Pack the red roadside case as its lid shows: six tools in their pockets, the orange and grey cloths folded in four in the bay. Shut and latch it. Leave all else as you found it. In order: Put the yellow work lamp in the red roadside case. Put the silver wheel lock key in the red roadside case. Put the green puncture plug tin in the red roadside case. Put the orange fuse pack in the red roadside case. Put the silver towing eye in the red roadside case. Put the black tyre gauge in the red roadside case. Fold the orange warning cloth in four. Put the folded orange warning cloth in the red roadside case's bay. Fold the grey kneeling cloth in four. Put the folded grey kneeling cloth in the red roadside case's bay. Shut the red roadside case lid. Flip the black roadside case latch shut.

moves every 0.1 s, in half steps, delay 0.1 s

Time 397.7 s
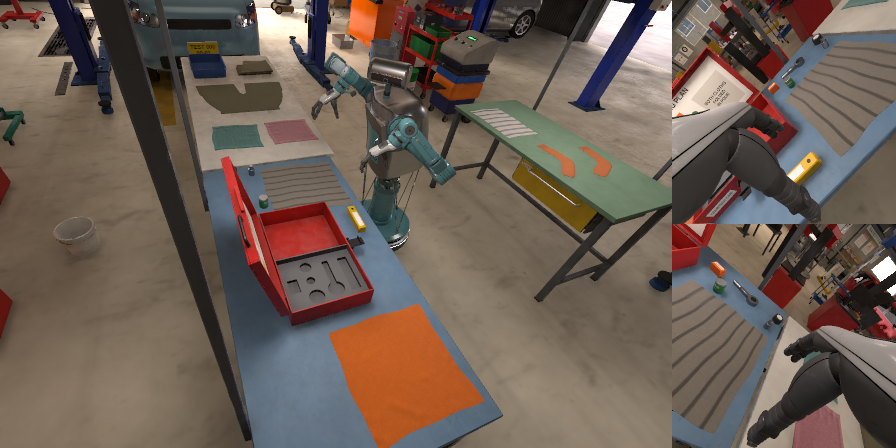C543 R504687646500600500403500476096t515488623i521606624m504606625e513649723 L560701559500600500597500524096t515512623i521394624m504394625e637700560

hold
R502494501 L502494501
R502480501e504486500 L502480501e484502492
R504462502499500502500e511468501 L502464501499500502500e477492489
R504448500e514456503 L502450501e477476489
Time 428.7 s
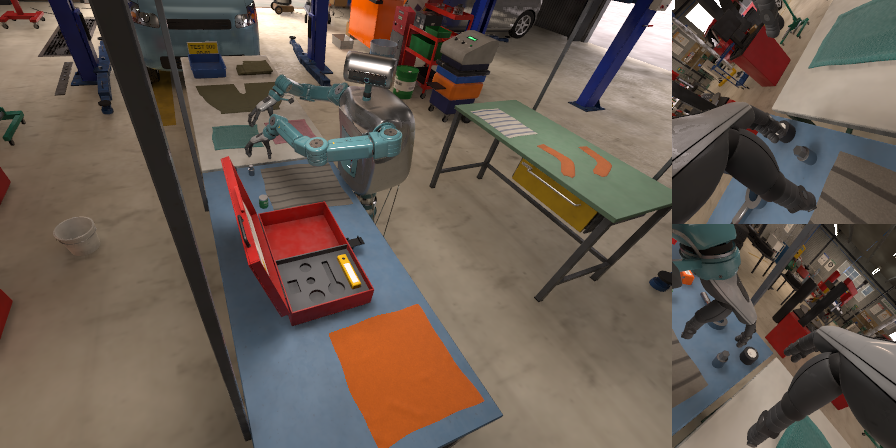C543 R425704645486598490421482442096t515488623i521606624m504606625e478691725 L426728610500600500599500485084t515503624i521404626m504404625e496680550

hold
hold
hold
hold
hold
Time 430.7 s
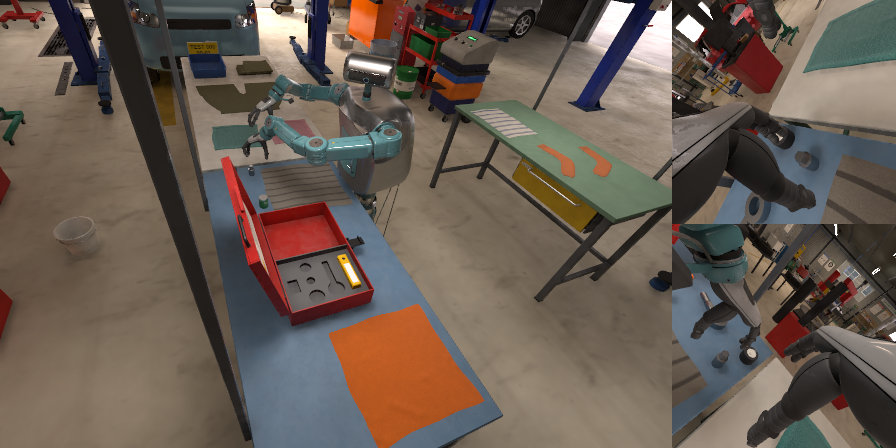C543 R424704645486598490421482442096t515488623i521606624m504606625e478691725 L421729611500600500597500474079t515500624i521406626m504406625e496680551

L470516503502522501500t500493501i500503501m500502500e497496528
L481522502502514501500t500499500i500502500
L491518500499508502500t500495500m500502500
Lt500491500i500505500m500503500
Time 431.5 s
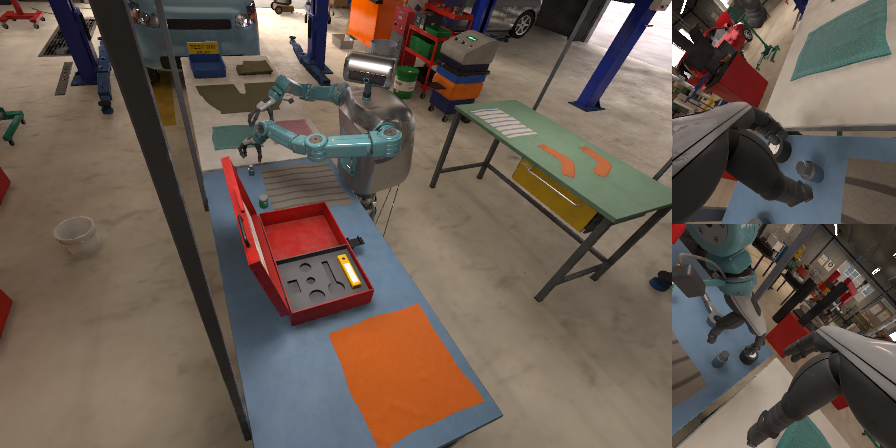C543 R424704645486598490421482442096t515488623i521606624m504606625e478691725 L416733611500600500591500459072t515496625i521409626m504409625e496680558

L493536496501500498500t500497500i500504500m500505500
L490550497t500496500m500505500
L493550496t500495500i500504500m500505500
L496544498m500505500
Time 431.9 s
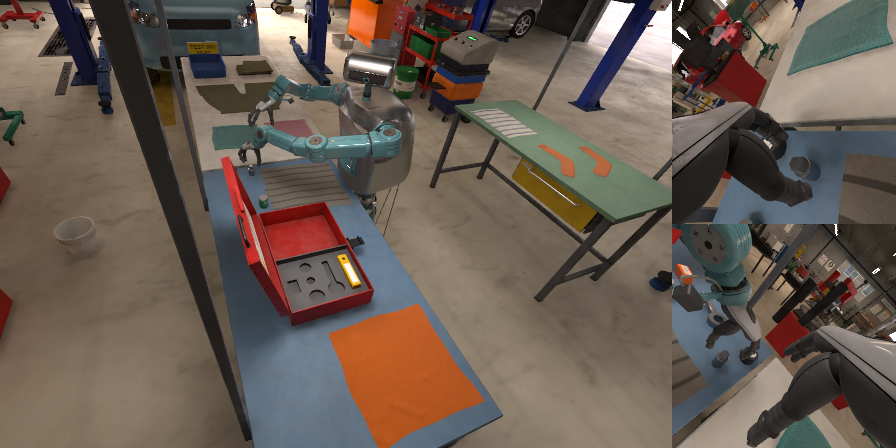C543 R424704645486598490421482442096t515488623i521606624m504606625e478691725 L414740611501600500591500459065t515493625i521413626m504414625e496683561

L498542499i500504500m500505500
L497538501t500496500i500504500m500505500
L500532500t500496500i500505500m500505500
L500522500t500496500i500505500m500505500
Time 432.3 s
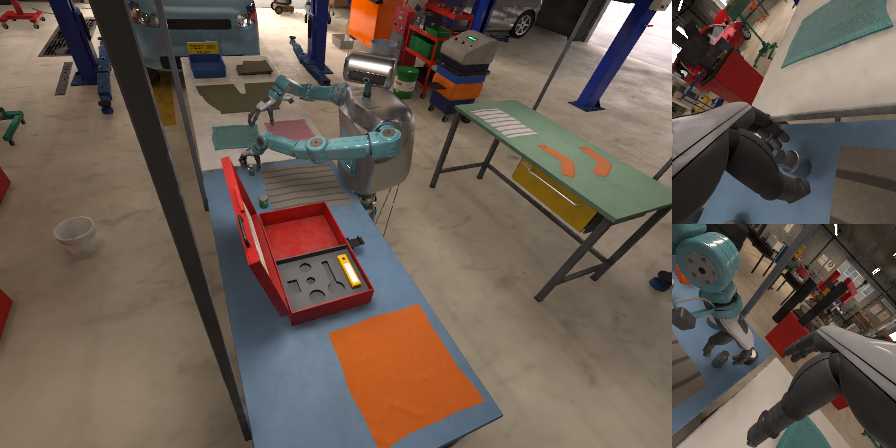C543 R424704645486598490421482442096t515488623i521606624m504606625e478691725 L414748611501600500591500459054t515488624i521418626m504420625e497688565

Lt500496500i500505500m500505500
Lt500496500i500505500m500505500
Lt500496500i500505500m500505500
Lt500496500i500506500m500505500
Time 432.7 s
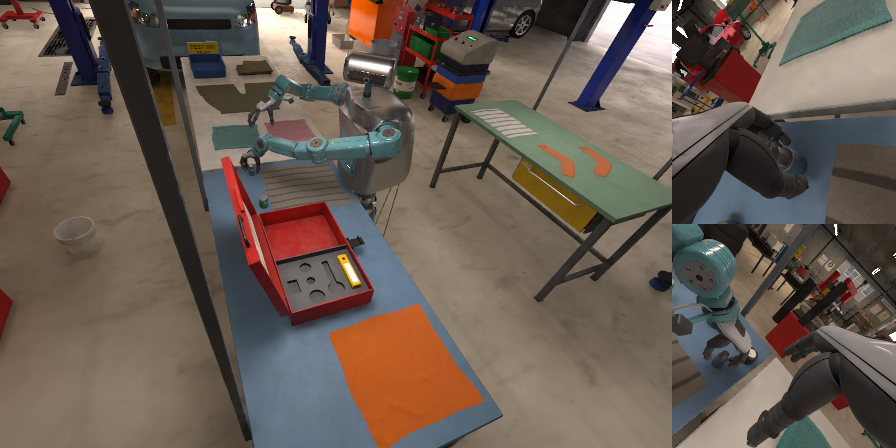C543 R424704645486598490421482442096t515488623i521606624m504606625e478691725 L414750611500600500591500459043t516484624i521424626m504426625e498689566

Lt500496500i500506500m500505500
Lt500496500i500506500m500505500
Lt500496500i500506500m500505500
Lt500496500i500506500m500505500
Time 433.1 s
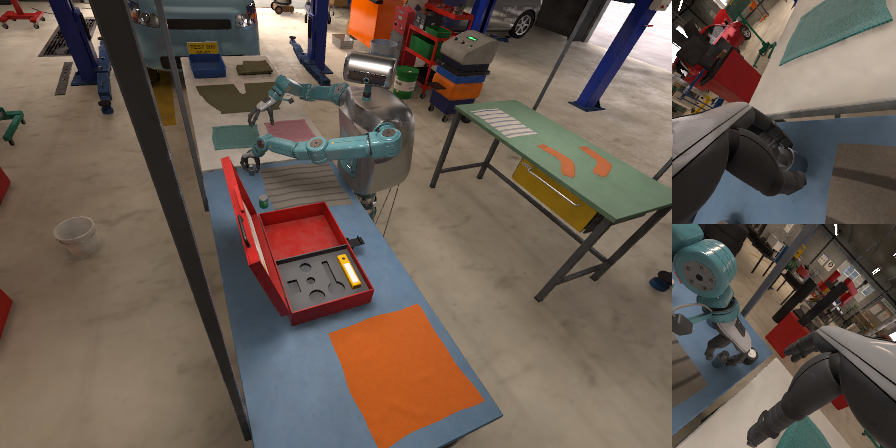C543 R424704645486598490421482442096t515488623i521606624m504606625e478691725 L414750611500600500591500459033t516479624i521431626m504432625e498689566

Lt500495500i500506500m499500500
Lt499495500i500506500m500499500
Lt499498500i500502500
Lt500491498i500506498m500504499
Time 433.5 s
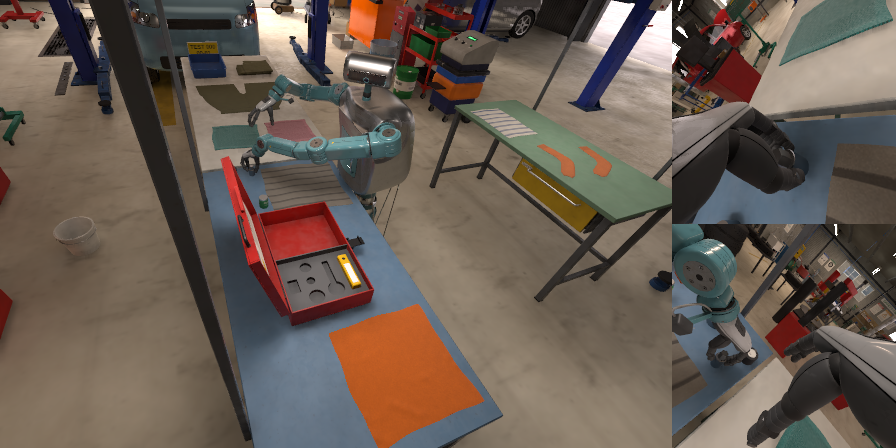C543 R424704645486598490421482442096t515488623i521606624m504606625e478691725 L414750611500600500591500459026t515476625i521437626m504433625e498689566

L500496500t502482495i500512496m500508498
L500490500t503474491i499517493m500510496
L500484500m501508497
L500468500t503474491i499518493m501509497
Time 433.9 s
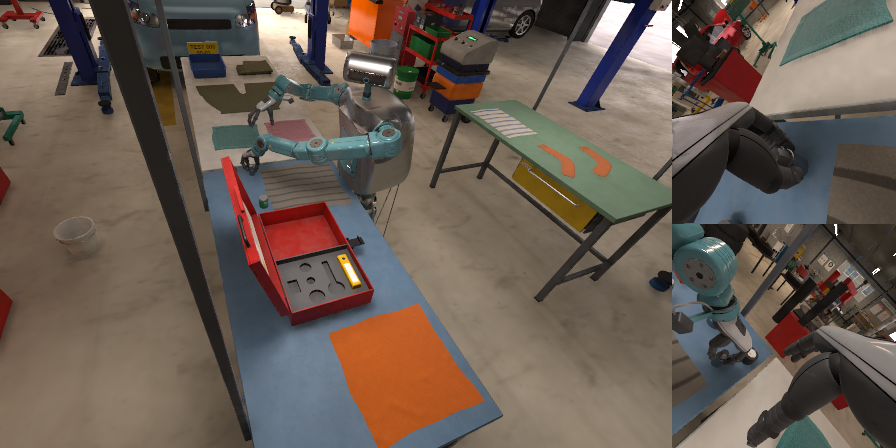C543 R424704645486598490421482442096t515488623i521606624m504606625e478691725 L414749611500600500591500460021t515473624i521438625m504436625e498689566

L501444498t502481494i499513495m501507498
L508426484500498500500t503480494i499514495
L520424463500496500500t503477493i498516494m500509497e497462416
L531438437500492500500t503474491i499518493m500510496e505468395
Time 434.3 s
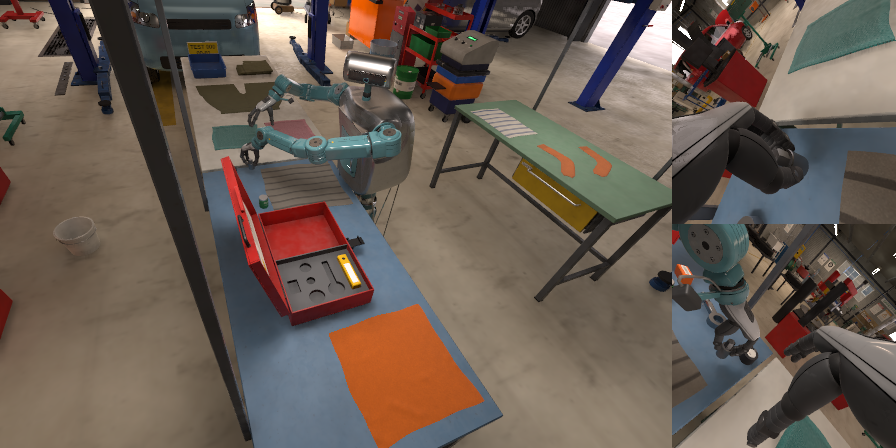C543 R424704645486598490421482442096t515488623i521606624m504606625e478691725 L415737609500600500592500460021t515473624i521438625m504435625e497684560

L543458417501488498500m500509496e516478385
L549470406501488498500e528488384
L550476402500488500500e538490392
L540482424500490500500e533492420
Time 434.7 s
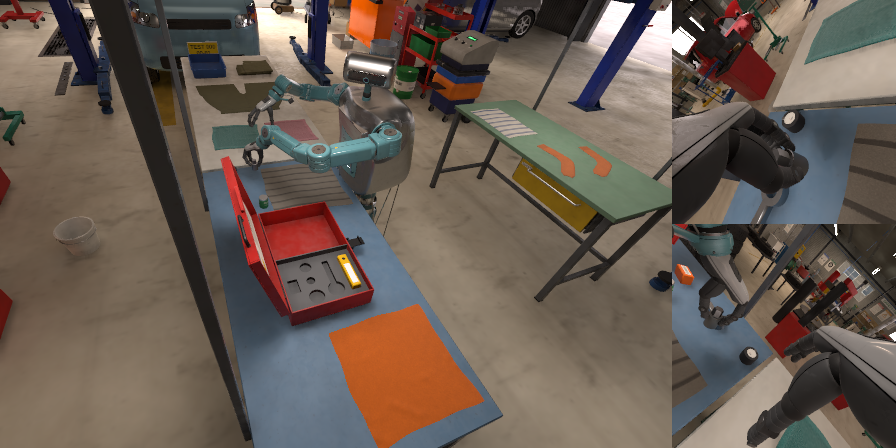C543 R424704645486598490421482442096t515488623i521606624m504606625e478691725 L423729592500600500595500467021t516473624i522438625m504436625e499680537

L521490461
hold
hold
L500498500
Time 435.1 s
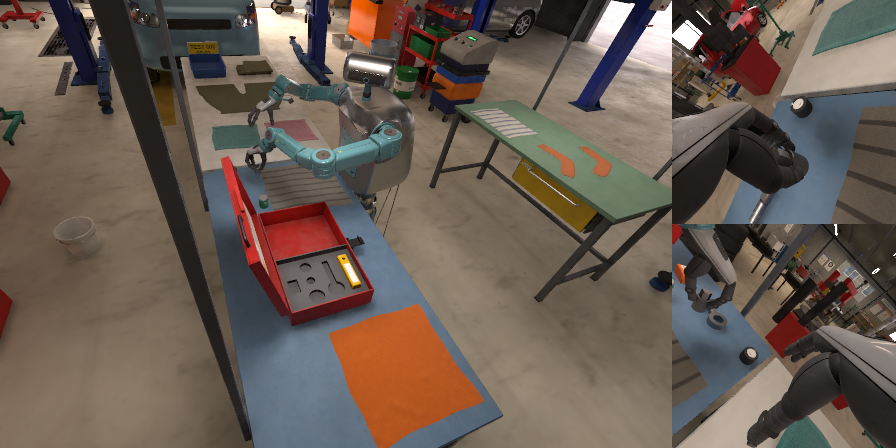C543 R424704645486598490421482442096t515488623i521606624m504606625e478691725 L427727584500600501596500471021t516473624i522438625m504436625e503679526

L504496493
L519490461500494500500
L537482425500490500500
L548476403500488500500
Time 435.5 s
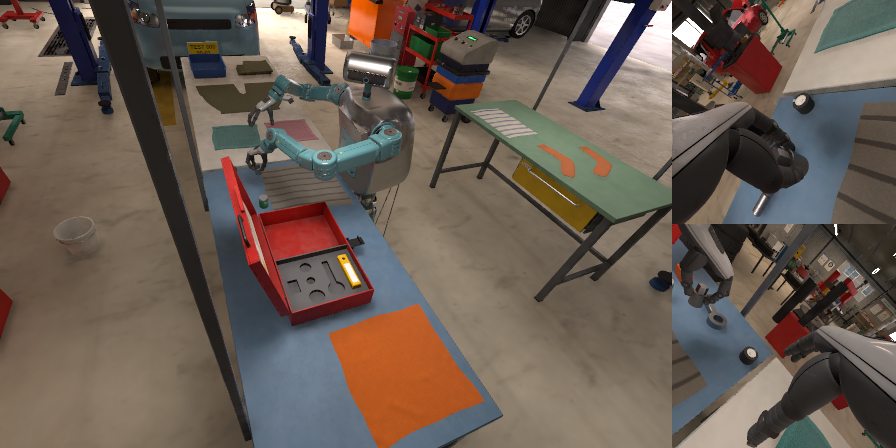C543 R424704645486598490421482442096t515488623i521606624m504606625e478691725 L429726579500600500596500473021t516473624i522438625m504436625e505678523

L549474404501488498500e558484424
L549474406499486497500e561480430
L549476404499486497500e566482434
L549474404500488500500e570486439
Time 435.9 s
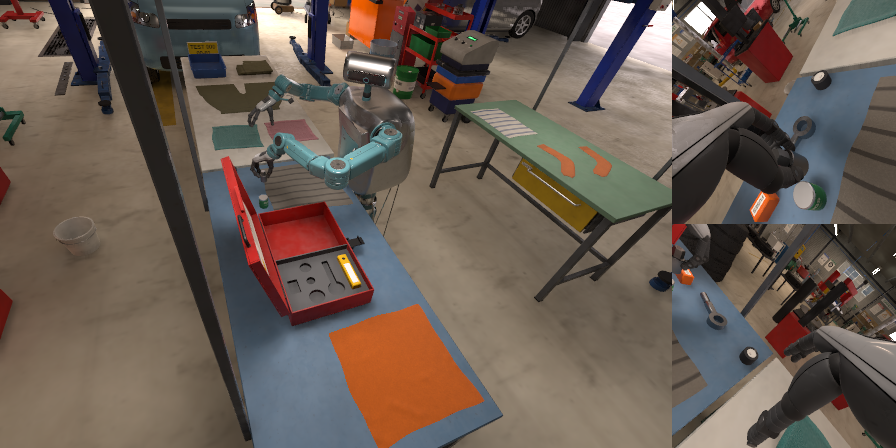C543 R424704645486598490421482442096t515488623i521606624m504606625e478691725 L439721559500600500598500482021t516473624i522438625m504436625e516676507

L549476404500488500500e572488444
L549478404498488499500e573488451
L549482404499486497500e575490457
L550484402501486498500e577490462
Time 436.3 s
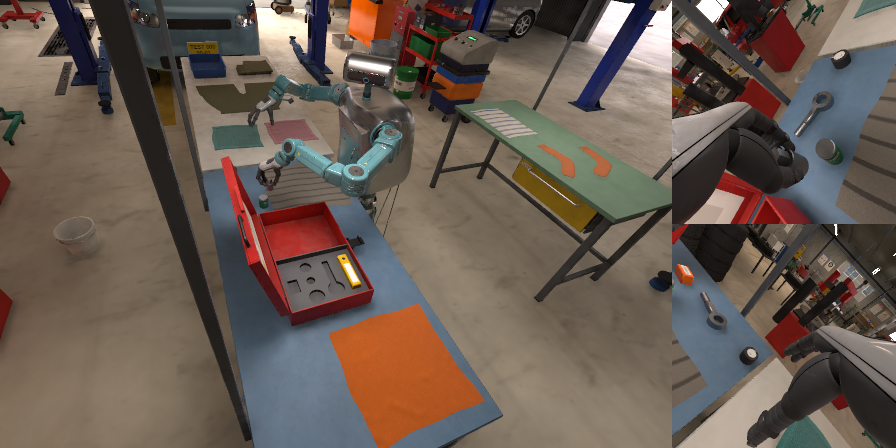C543 R424704645486598490421482442096t515488623i521606624m504606625e478691725 L449716538500600500600500491021t516473624i522438625m504436625e531673495

L550486402500488500500e579492467
L549490404500488500500e579494472
L550494402500486500500e578496478
L550498402498486499500e571496483
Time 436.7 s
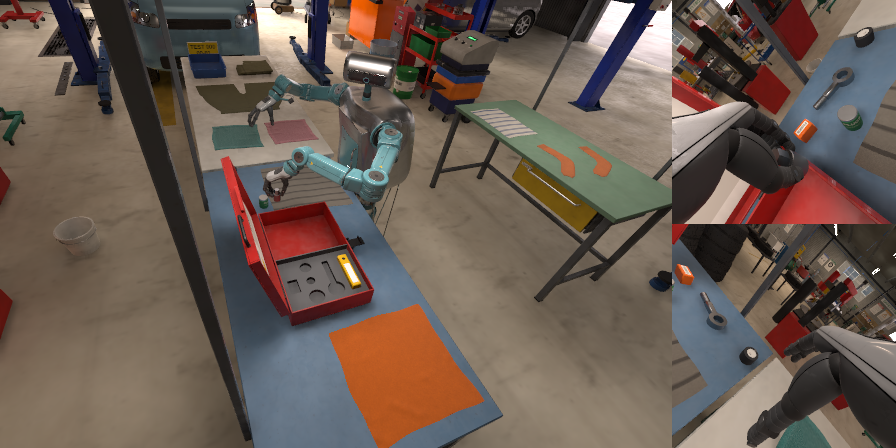C543 R425704645486598490421482442096t515488623i521606624m504606625e478691725 L459714518500600501600500500021t516473624i522438625m504436625e548672487

L550500402498488499500t504474491m501509496e571494488
L550506402501488498500
L549506401500488500500
L550508402500486500500
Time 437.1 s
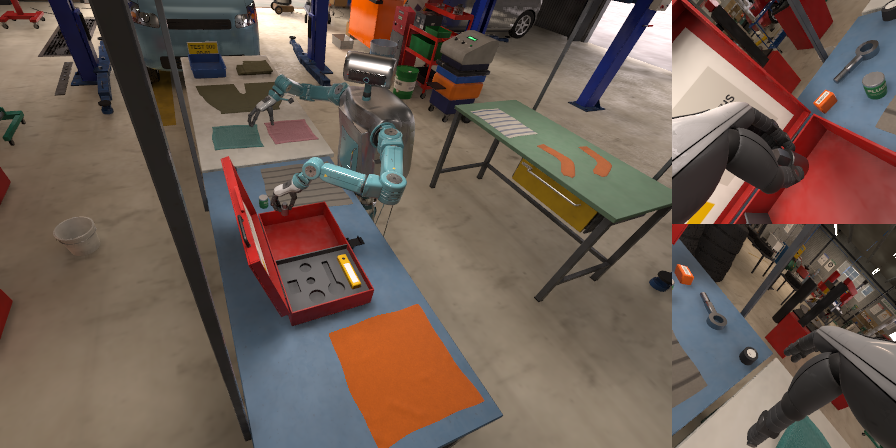C543 R424704645486598490421482442096t515488623i521606624m504606625e478691725 L469715497500600501600500510021t516473624i522438625m504436625e563671484

L549506404498486499500
L549508404498488499500
L550506402500488500500
L550508402500486500500
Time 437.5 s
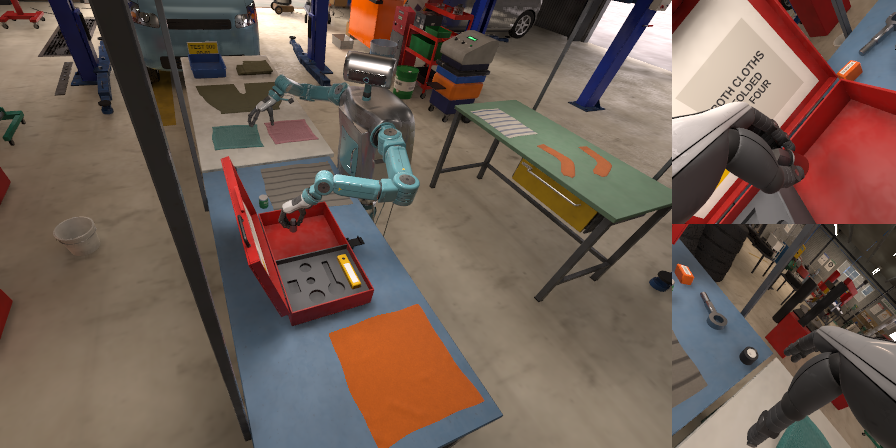C543 R424704645486598490421482442096t515488623i521606624m504606625e478691725 L479716477500600500598500519021t517473624i522438625m504436625e574671484

L550508402500486500500
L550508402500488500500
L550506402498488499500
L549510406498486499500
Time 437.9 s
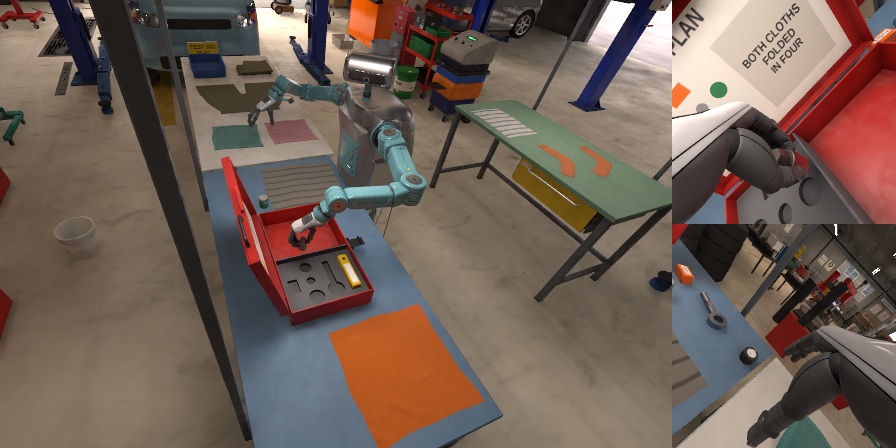C543 R424704645486598490421482442096t515488623i521606624m504606625e478691725 L489718456500600501596500528021t517473624i522438625m504436625e580671484

L547518409500486500500
L538536427500490500500
L525554450498494499500
L512562475
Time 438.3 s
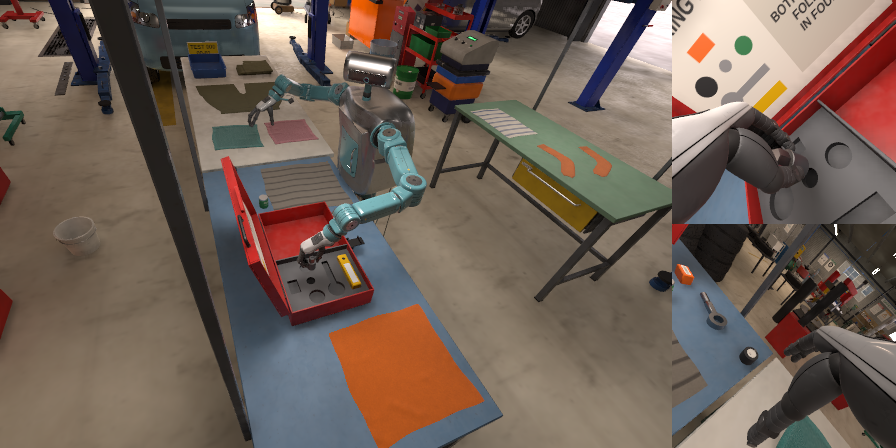C543 R425704645486598490421482442096t515488623i521606624m504606625e478691725 L498724439500600501594500535021t517473624i522438625m504436625e581672484

L504556493
L500534500
hold
L500500500
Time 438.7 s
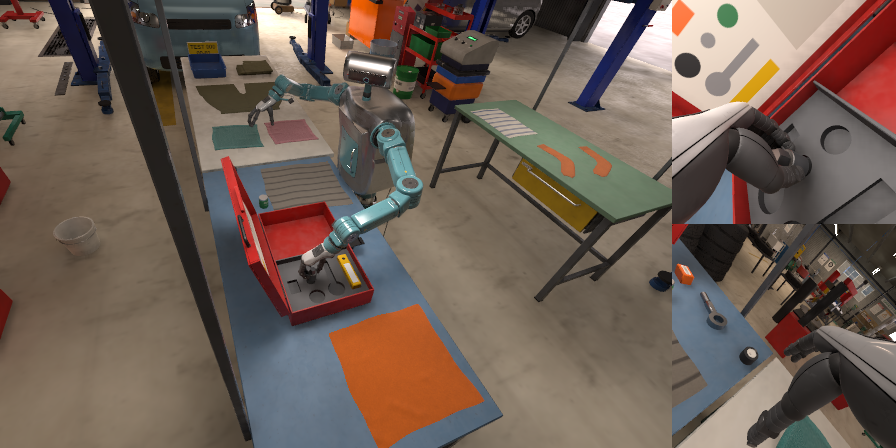C543 R424704645486598490421482442096t515488623i521606624m504606625e478691725 L499734437500600500593500536021t517473624i522438625m504436625e579674484

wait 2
L498498499505500498500e487494496
L495500496514500494500
L491502491518500491500
L491506491521500488500
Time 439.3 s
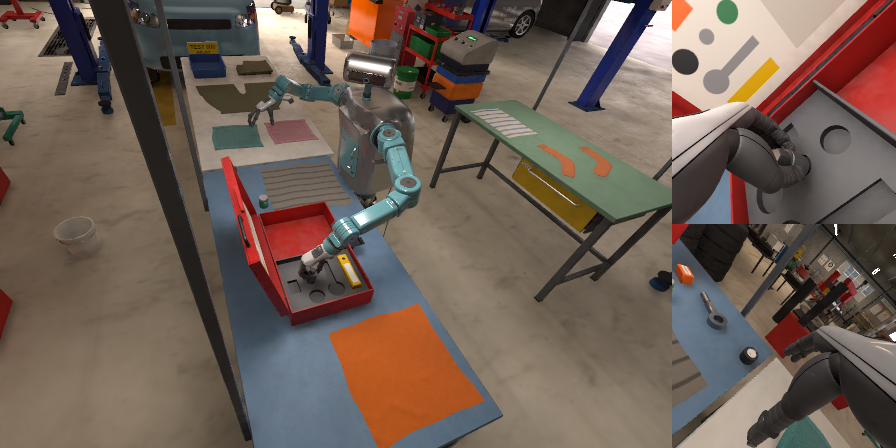C543 R425704645486598490421482442096t515488623i521606624m504606625e478692724 L498734436502600504593496536021t517473624i522438625m504436625e576674484

L492504494516500490500
L496506498509500495500
L500510500
L500510496
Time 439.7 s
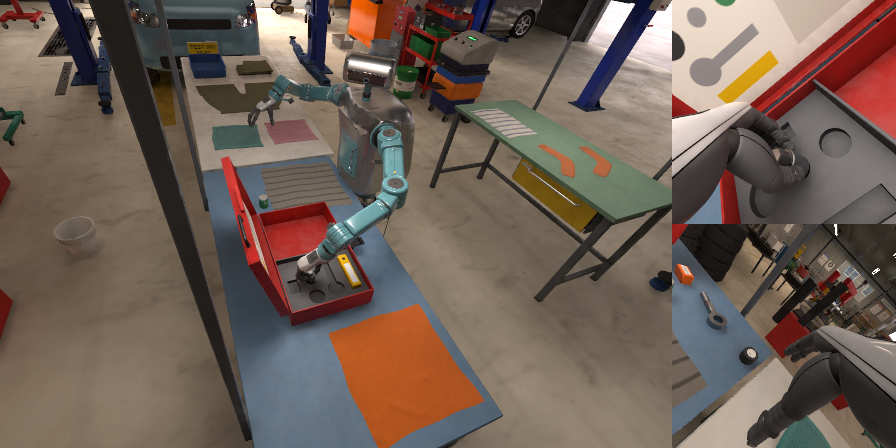C543 R424704645486598490421482442096t515488623i521606624m504606625e478691724 L497735436509598516593486535021t517473624i522438625m504436625e566675484

L496504494
L497502496492500503500
L503504504481500506500
L506506510476500508500
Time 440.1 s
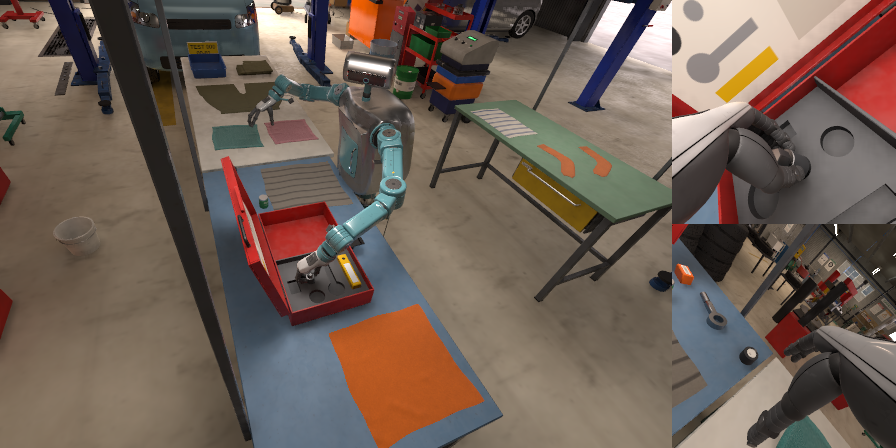C543 R424704645486598490421482442096t515488623i521606624m504606625e478691724 L497737435508599514593488535021t517473624i522438625m504436625e566676484

L505506512477500511500
L502506510482500509500
L503508508
L501508503
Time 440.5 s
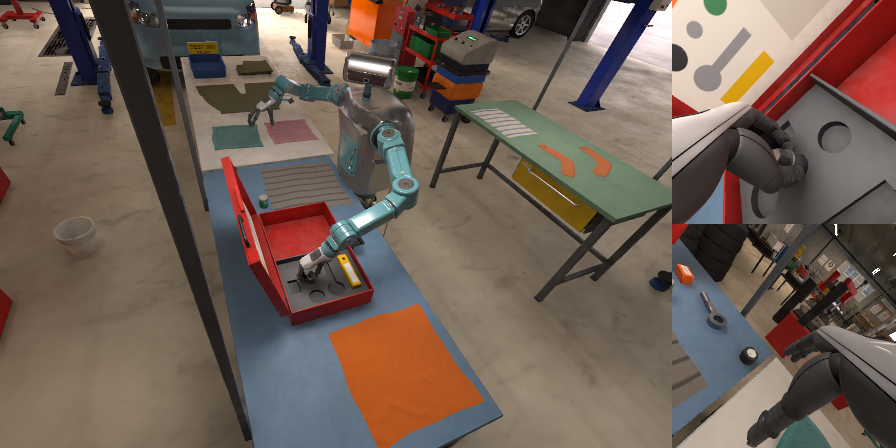C543 R424704645486598490421482442096t515488623i521606624m504606625e478691724 L497738436501600498593500536021t517473624i522438625m504436625e577675484

L500506500
L500504500
Lt501474491
hold
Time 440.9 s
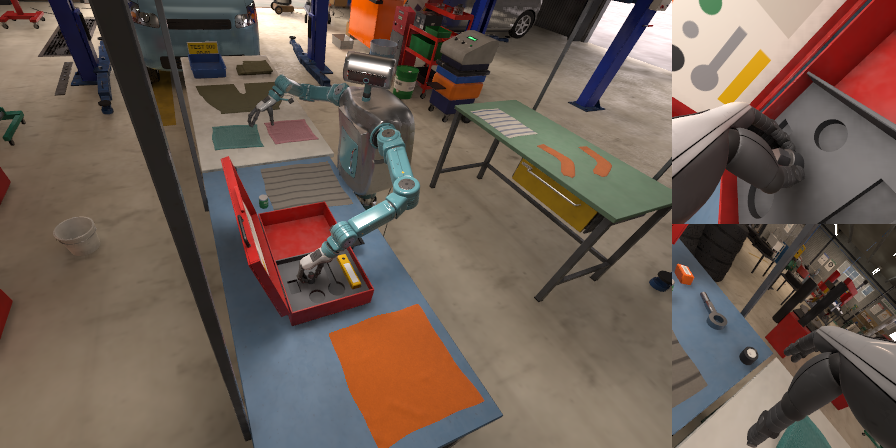C543 R424704645486598490421482442096t515488623i521606624m504606625e478691724 L497740436501600498593500536021t517473624i522438625m504436625e577675484

hold
L500502500t501483495i498512496m500506498
Lt500496499i499503499m500502499
L500500500t500501500i500499500m500499500
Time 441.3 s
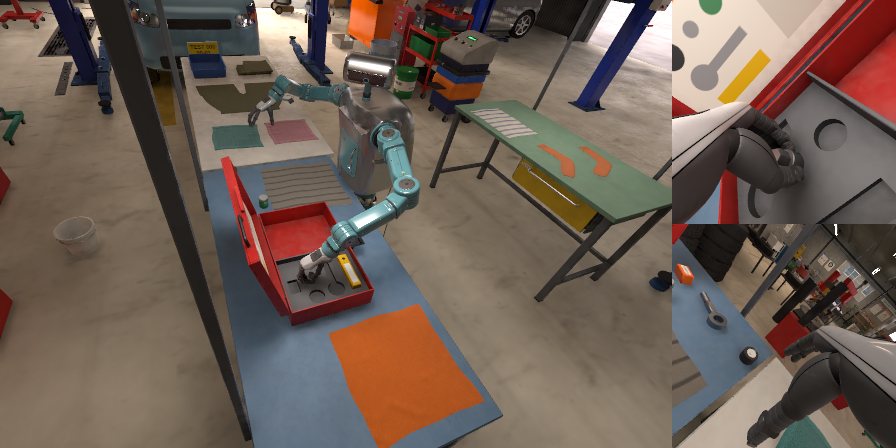C543 R424704645486598490421482442096t515488623i521606624m504606625e478691724 L497740436501600498593500536021t516474624i522438625m504436625e577675484

Lt500501500i501498500m500498500
Lt501501500i501498500m500498500
Lt501502500i500498500m500497500
Lt500506500i500491500m500493500
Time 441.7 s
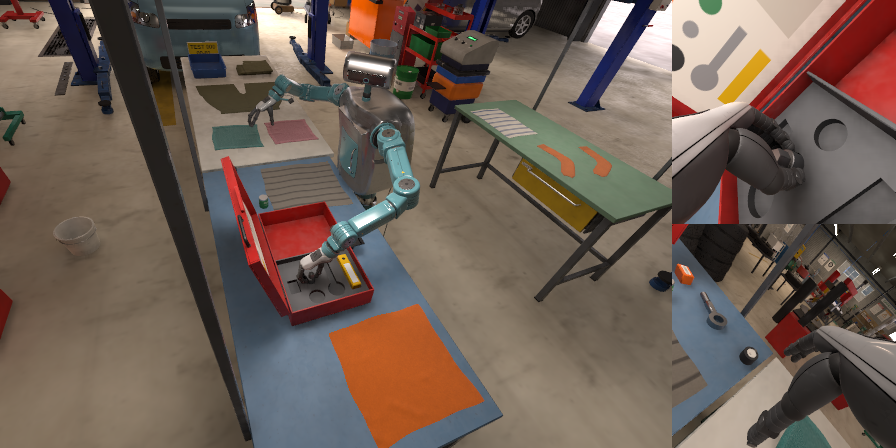C543 R424704645486598490421482442096t515488623i521606624m504606625e478691724 L497740436501600498593500536026t516476624i522436625m504434625e577675484

Lt499511500i499486500m500488500
Lt499514500i499482500m500484500
Lt499516500i499482500m500482500
Lt499517500i500482500m500482500
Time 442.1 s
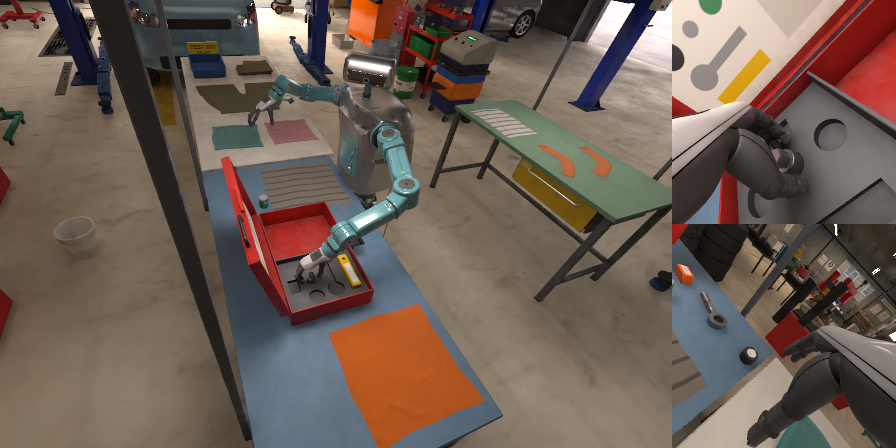C543 R424704645486598490421482442096t515488623i521606624m504606625e478691724 L497740436501600498593500536053t516488624i521420626m504420625e577675484

Lt500514500i500486500m500486500
hold
hold
Lt500501500
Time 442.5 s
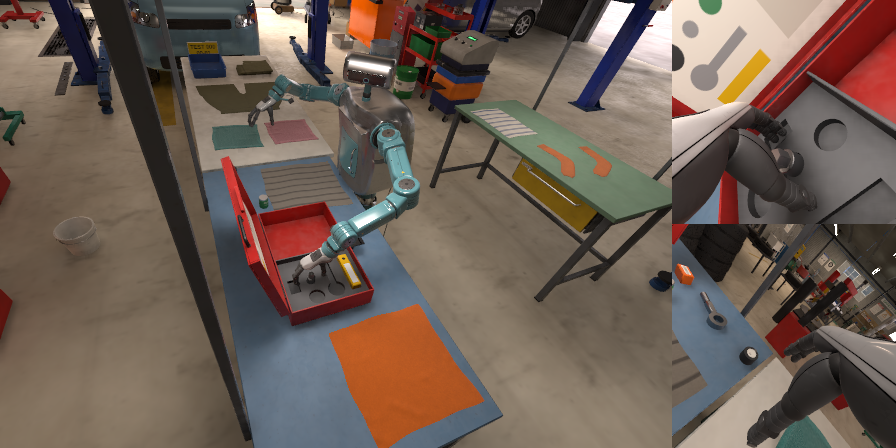C543 R424704645486598490421482442096t515488623i521606624m504606625e478691724 L497740436501600498593500536085t515504624i521403626m504403625e577675484

L500496500i500499500
L500492500
L500484500
L500476500
L500466500
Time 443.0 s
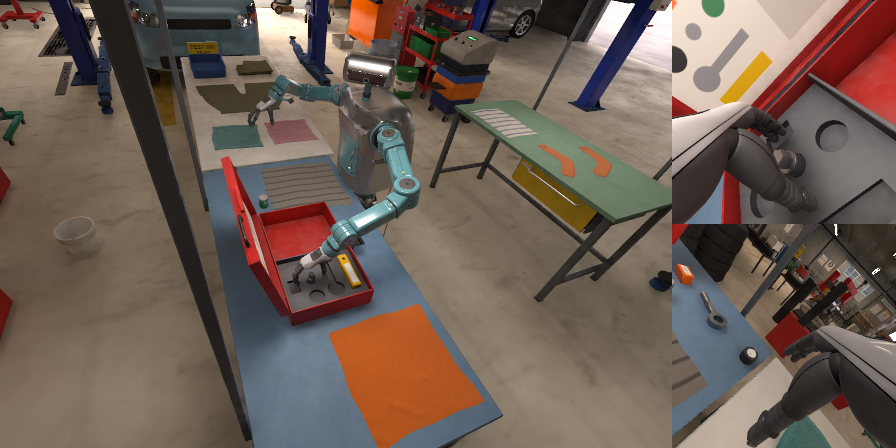C543 R424704645486598490421482442096t515488623i521606624m504606625e478691724 L498738436501600498593500536086t515504624i521402626m504403625e578675484

L499456502
L496440507
L490436520500502500500
L473452549502504501500
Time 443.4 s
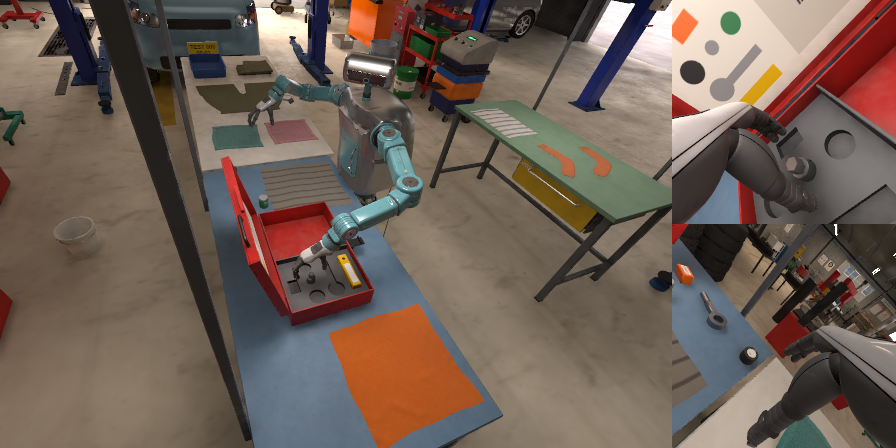C543 R424704645486598490421482442096t515488623i521606624m504606625e478691724 L497729437501600498593500536086t515504624i521402626m504403625e579673484

L458474577502506501500
L448490592500506500500
L448498597500506500500
L447502599503508499500
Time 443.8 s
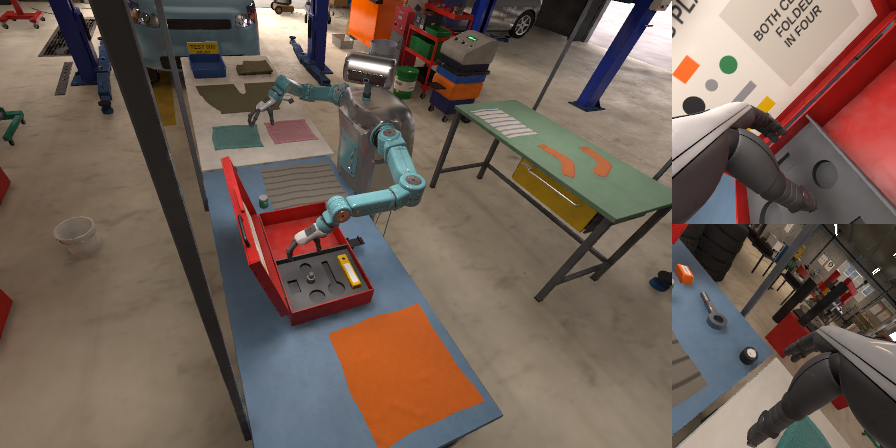C543 R424704645486598490421482442096t515488623i521606624m504606625e478691724 L490722451500600498594500533086t515504624i521402626m504403625e580671484

L447502599503508499500e470496497
L447500599502506501500e468500498
L447500599502506501500e459502498
L447504599502506501500
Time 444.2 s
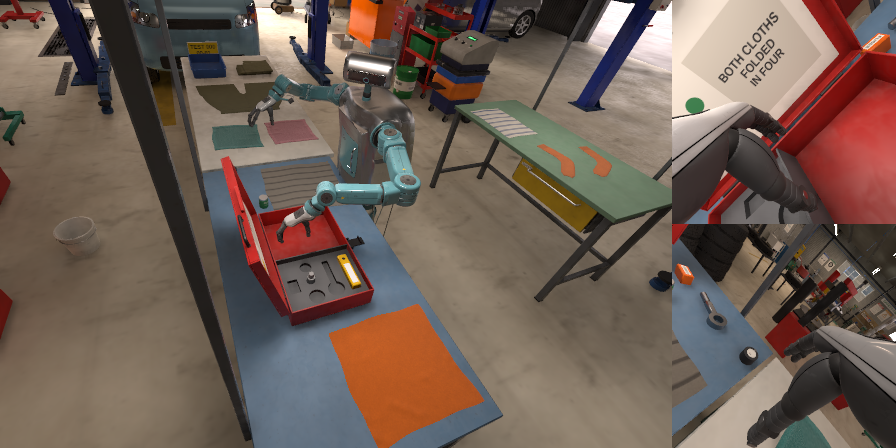C543 R424704645486598490421482442096t515488623i521606624m504606625e478691725 L479722471500600498596500528086t515504624i521402626m504403625e575671484

L446500596500508500500
L450502598500508500500
L449500600500506500500
L447500599502506501500
